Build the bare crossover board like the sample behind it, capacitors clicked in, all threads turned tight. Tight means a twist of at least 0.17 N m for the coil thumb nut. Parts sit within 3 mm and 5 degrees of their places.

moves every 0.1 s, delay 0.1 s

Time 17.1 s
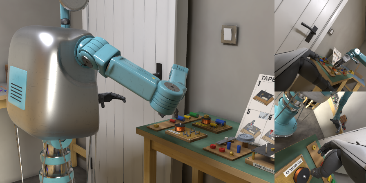C513 R537613626524596516416512553055t515512625i524582626m506582625e531573544 L474612674550514415414519453096t515512623i521394624m504394625e364584711

R480504515485460510500
R482504514487464509500e507496559
R486503511490472507500e505490545
R490502507493481504500e504489531
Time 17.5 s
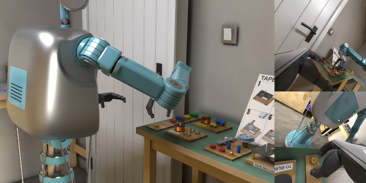C513 R528615632503600505400503498055t515512625i524582626m506582625e534572569 L474612674550514415414519453096t515512623i521394624m504394625e364584711

R495502503496491502500e502493516
R498501501
R500500500500500500500
hold
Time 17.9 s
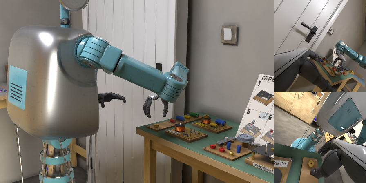C513 R526615633500600500401500485055t515512625i524582626m506582625e535570573 L473612674550514415414519453096t515512623i521394624m504394625e364584711

hold
R500509499t500506500i500494500m500494500e501499499
R500518498t500511500i500490500m500490500e501499498
R500521498t500505500i500498500m500498500e499502499
R500520499t500500499i500498500m500499500e498505501
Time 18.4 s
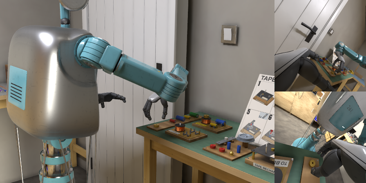C513 R526620633500600500401500485041t515519625i524575626m506575625e535571572 L474612674550514415414519453096t515512623i521394624m504394625e364584711

R499517500t500503500i500496500m500497500
R500512500t501506499i500495499m500496499
R500506500500500500500t500501500i500498500m500498500
R500502500t500501500i500498500m500499500
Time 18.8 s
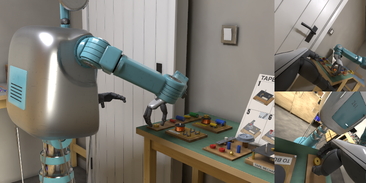C513 R526626633500600500401500485035t515522624i524571625m506573625e534572572 L474612674550514415414519453096t515512623i521394624m504394625e364584711

Rt500507499i499495499m500496499
Rt500502500i500499500m500499500
Rt500499500i500502500
Rt500502501i500497501m500496501
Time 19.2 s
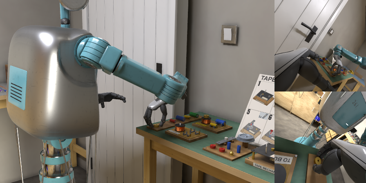C513 R526626633500600500401500485032t515524624i524570625m506571625e534572572 L473612674550514415414519453096t515512623i521394624m504394625e364584711

Ri500496500
Rt500504500i500495500m500495500
Rt500505500i500494500m500494500
Rt500505500m500495500
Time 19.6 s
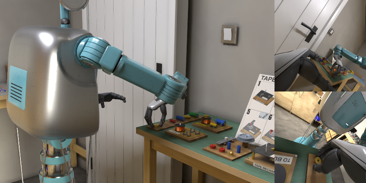C513 R526626633500600500401500485022t515528624i524565626m506565625e534572572 L473612674550514415414519453096t515512623i521394624m504394625e364584711

Rt500502500m500495500
Rt500504499i500498499m500498499
Rt501510497i499495498m500496498
Rt501516495i499493498m500494497
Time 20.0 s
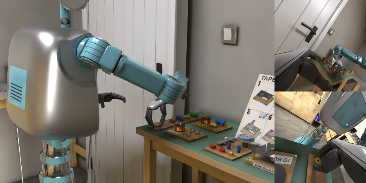C513 R526626633500600500401500485019t515529625i524562625m507563626e534572572 L473612674550514415414519453096t515512623i521394624m504394625e364584711

Rt501516495i499493498m499493497
R500494500t501516495i499492497m499492496
R500484500
R504475498500497500500m500492497
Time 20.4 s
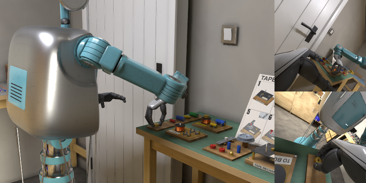C513 R526623633500600500401500485017t515530624i524562625m506563625e534571572 L474612674550514415414519453096t515512623i521394624m504394625e364584711

R511470494500491500500i498492498e509479502
R522475488500482501500e512470505
R535487481500472500500e511467509
R542497477499467500500e508469510
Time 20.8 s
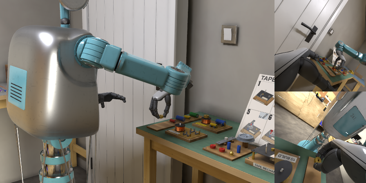C513 R535614628500600500408500461017t515530624i524562625m506563625e538561574 L473612674550514415414519453096t515512623i521394624m504394625e364584711

R543500476499467500500e507470510
R536501480500472500500e505475508
R526502486500480500500e502482505
R515503492500488499500e501490504
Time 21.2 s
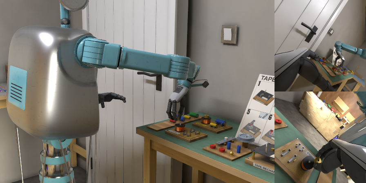C513 R550614619499600500430500428017t515530624i524562625m506563625e541550577 L474612674550514415414519453096t515512623i521394624m504394625e364584711

R506503497
R501501499500498500500
R500500500
hold
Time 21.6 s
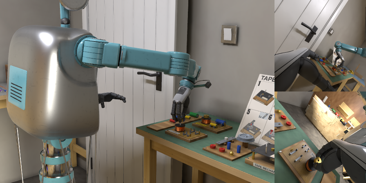C513 R551615618499600500434500425017t515530624i524562625m506563625e541549577 L474612674550514415414519453096t515512623i521394624m504394625e364584711

hold
R500504501499501499500
R500507501
R500509501
R500507501
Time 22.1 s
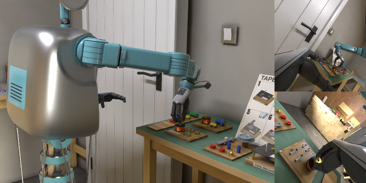C513 R551617619500600499434500425017t515530624i524562625m506563625e540551579 L474612674550514415414519453096t515512623i521394624m504394625e364584711

R500504500
R499502500501501500500
R499501500501503500500
R500501500500508500500
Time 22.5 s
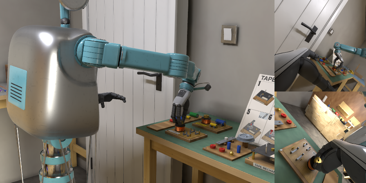C513 R551618619500600500432500427017t515530624i524562625m506562625e540551578 L473612674550514415414519453096t515512623i521394624m504394625e364584711

R500501500500527500500
R499501500500548499500e503504478
R499501500501559500500
R499501500501562500500
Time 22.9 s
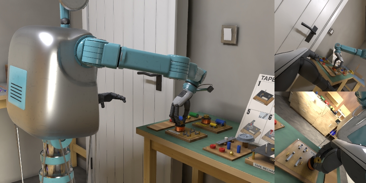C513 R551618619501600499406501465017t515530624i524562625m506562625e541553570 L473612674550514415414519453096t515512623i521394624m504394625e364584711

R499501500501562500500e499500448
R499500500501562500500
R500500501501562500500
R500500501501561500500e488492446
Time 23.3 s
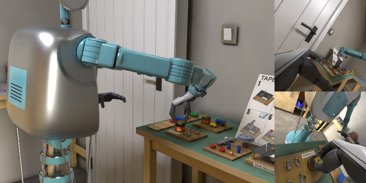C513 R551618619501600499421502561017t514530624i524561625m506562625e539552548 L473612674550514415414519453096t515512623i521394624m504394625e364584711

R500500501501556500500
R500500501502549500500
R500501500501544500500t504516495
R500501501501540500500
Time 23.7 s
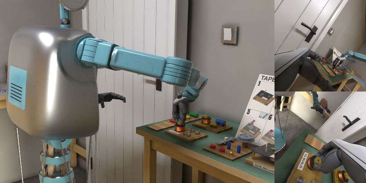C513 R551618619501600499483502599017t514530624i524561625m506562625e535549532 L473612674550514415414519453096t515512623i521394624m504394625e364584711

R500500501501537501500
R499500501501536501500
R499501501500536500500
R500501501500537500500
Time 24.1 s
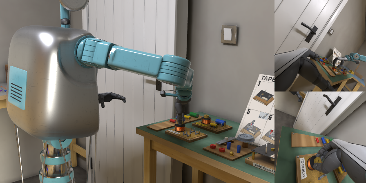C513 R551618619500600499529501596017t515530624i524561625m506562625e533548528 L474612674550514415414519453096t515512623i521394624m504394625e364584711

R500500501501539500500
R500500501500545499500
R500500501500554499500
R501500501500560500500e512522543
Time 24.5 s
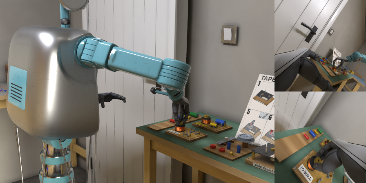C513 R551618619500600499579500562017t515530624i524561625m506562625e534554534 L474612674550514415414519453096t515512623i521394624m504394625e364584711

R501500501501562500500
R501500501500562499500e508522556
R501500501499563500500
R500501501499562500500e505505556
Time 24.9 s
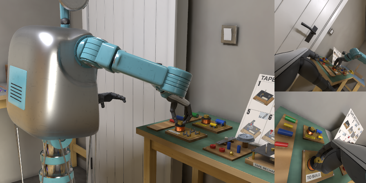C513 R551618619500600501597500478017t515530624i524561625m506562625e537563555 L473612674550514415414519453096t515512623i521394624m504394625e364584711

R500501500499562500500e509481553
R500500500499546500500e507476538
R500499500499523500500
hold
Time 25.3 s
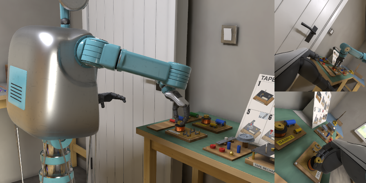C513 R551618619501600501557500418017t514530624i524561625m506563625e540557570 L473612674550514415414519453096t515512623i521394624m504394625e364584711

R500500501499501501500
R500500501
Rt503511497i499494498m500494498
R500500500500499501500t501503499i500498499m500498499e501497501
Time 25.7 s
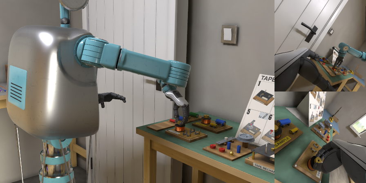C513 R551618619501600500555499417017t515530624i524561625m506563625e540557570 L473612674550514415414519453096t515512623i521394624m504394625e364584711

R500500500500497501500t500499500i500501500m500501500e502493500
R500500500499495500500t500499500i500501500m500501500e503490499
R500500500499489500500t500498500i500502500m500502500
R500500500500470500500t500498500i500502500m500502500
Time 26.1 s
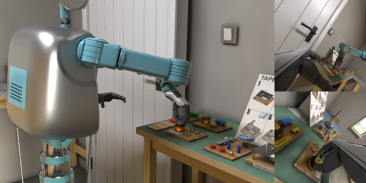C513 R551618619501600500560499420021t514528624i524563625m506564626e541554570 L473612674550514415414519453096t515512623i521394624m504394625e364584711

R500500500500450501500t500495500i500506500m500505500e503485469
R500499499500441500500
R500500500500440500500t501498500
R500501500499439500500
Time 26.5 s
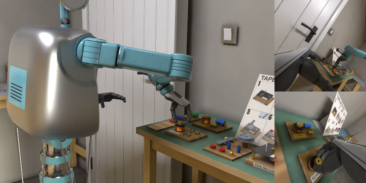C513 R552618619501600500598499479030t514524624i524569625m506569626e541548553 L473612674550514415414519453096t515512623i521394624m504394625e364584711

R500500500499439500500
R499499500500441501500
R500499500500444501500e487486462
R501500500501452501500
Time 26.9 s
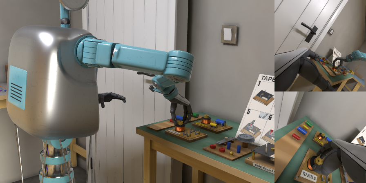C513 R551618619500600499579501562031t515524624i524569625m506570626e536543534 L473612674550514415414519453096t515512623i521394624m504394625e364584711

R501500500501461501500
R501500500500466500500
R501500500500468500500
R501500500500470500500
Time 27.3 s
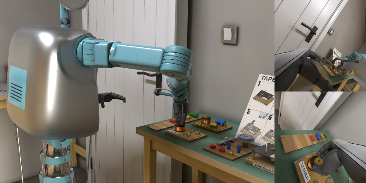C513 R551619619500600499533501595031t515524624i524569625m506570626e535540531 L473612674550514415414519453096t515512623i521394624m504394625e364584711

R501500500500472500500
R500500500500472500500
R499500501500470500500
R499500500500464500500
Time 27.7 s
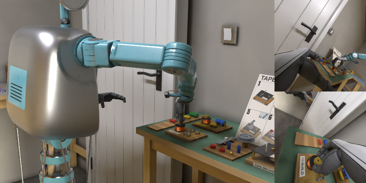C513 R551619619501600499492501600031t515524624i524569625m506570626e536540535 L473612674550514415414519453096t515512623i521394624m504394625e364584711

R499500500500458501500
R499500501500453501500
R499500501500446500500
R500500500500441500500e510507551
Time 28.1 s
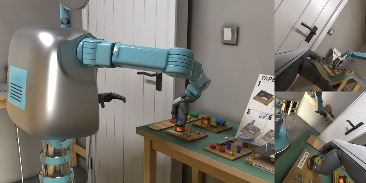C513 R551618619500600500434501576031t515524624i524570625m506570626e540545547 L474612674550514415414519453096t515512623i521394624m504394625e364584711

R500500500499439500500
R500500500499439500500
R500500499499439499500e500500552
R500500499499439499500
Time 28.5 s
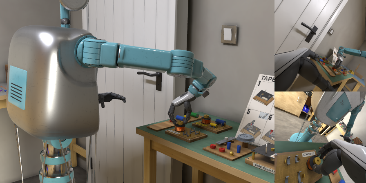C513 R551618619500600501400500497031t515524624i524570625m506570626e542547570 L474612674550514415414519453096t515512623i521394624m504394625e364584711

R501500499499438499500e496494537
R501500499499447499500
R502499499499471499500
R501500499499491499500
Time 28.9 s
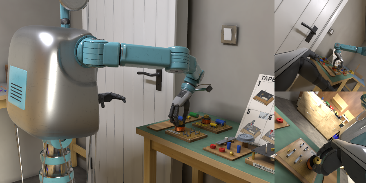C513 R551618619500600500432500427031t515524624i524570625m506570626e541545580 L473612674550514415414519453096t515512623i521394624m504394625e364584711

hold
hold
Rt500501501i500498500m500498500
Rt500504501i500495500m500494500
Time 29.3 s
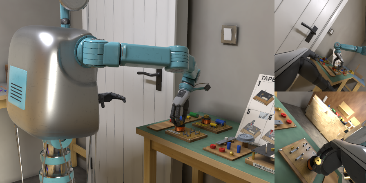C513 R551618619500600499434500425030t515524624i524569625m506569626e541545580 L473612674550514415414519453096t515512623i521394624m504394625e364584711

Rt500505500i500495500
Rt500506500i500495500m500494500
Rt500501500i500495500m500494500
Ri500495500m500494500
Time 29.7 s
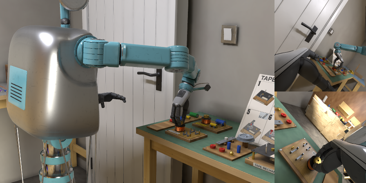C513 R551618619501600499434500425020t515528625i524563626m506562626e541545580 L474612674550514415414519453096t515512623i521394624m504394625e364584711

R500500500t500504499i499499500m500498499
Rt501512497i499497499m500497498
R501500501t502518494i499494497m500494496
Rt502519494i499492497m500492496
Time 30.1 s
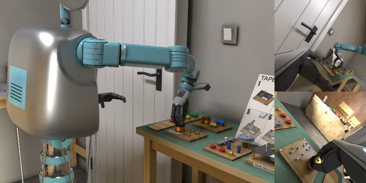C513 R551618619501600499434500425017t515530624i524562625m506562625e541545580 L474612674550514415414519453096t515512623i521394624m504394625e364584711

Ri498491497m500491496
R500499499500508500500
R500499500500518500500t502517495
R500499500501534500500e503502487
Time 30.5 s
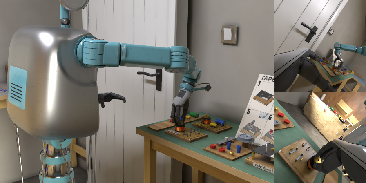C513 R551618619500600499425500434017t515530624i524562625m507561625e541546579 L474612674550514415414519453096t515512623i521394624m504394625e364584711

R500500500501549499500
R500500500501558500500
R500500500501560500500e503500455
R500499500500560500500
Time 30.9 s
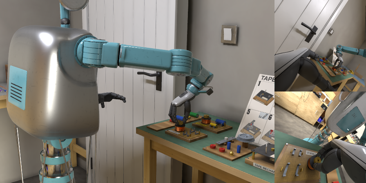C513 R551619619501600500400501506017t515530624i524562625m507561625e542547565 L474612674550514415414519453096t515512623i521394624m504394625e364584711

R500499500500559500500
R500500500501559500500e492493445
R500500500501559500500
R499499500502552500500
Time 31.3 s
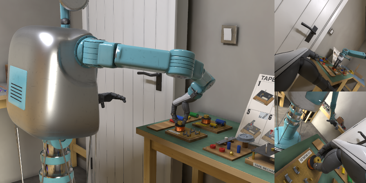C513 R551619619500600498448501585017t515530624i524562625m507561625e539544544 L473612674550514415414519453096t515512623i521394624m504394625e364584711

R499499500501543499500e491487472
R500500500501538499500
R499500501501535499500
R499499500501531500500
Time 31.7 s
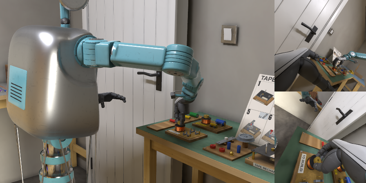C513 R552619619501600499494501600017t515530624i524562625m507561625e536539534 L473612674550514415414519453096t515512623i521394624m504394625e364584711

R499499501501529501500e495503489
R499500501500529501500
R499499501500531500500
R499500501500535500500
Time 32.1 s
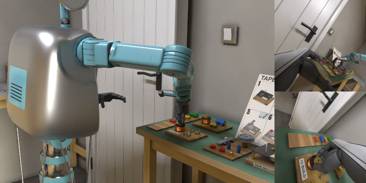C513 R551619619500600499536501593017t514529624i524562625m507561625e535541531 L474612674550514415414519453096t515512623i521394624m504394625e364584711

R500499501501538500500
R500499501501542499500
R500499501500550499500
R500499501500557500500e514513541
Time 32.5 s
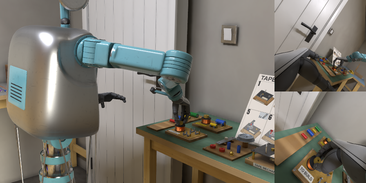C513 R551619619500600499584500555017t514529624i524562625m507561625e537546536 L473612674550514415414519453096t515512623i521394624m504394625e364584711

R500499501500560499500t504518495
R500499501500561499500
R500499501500561499500e506516553
R500499501500560500500
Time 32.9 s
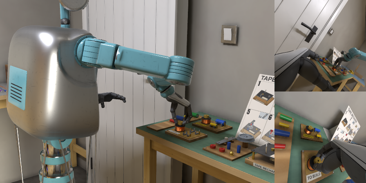C513 R552619619500600501596500471017t514529624i523561625m507561625e541553556 L473612674550514415414519453096t515512623i521394624m504394625e364584711

R500500501499560500500e501503547
R500500501499551500500e501490540
R500499501499529500500t505519495i499493498
hold
